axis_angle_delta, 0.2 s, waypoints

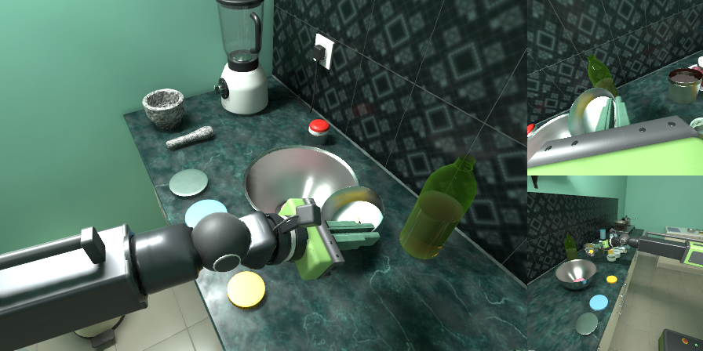R 202 957 205, 15 92 -37, 98 -20 -10, 6. Camera 399 655 646, -63 35 -69, 48 88 0

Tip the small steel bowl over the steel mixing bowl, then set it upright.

position: -5.4 1.9 3.6; rotation: 0.75 -0.49 0.45 10.6; gripper: 0.0
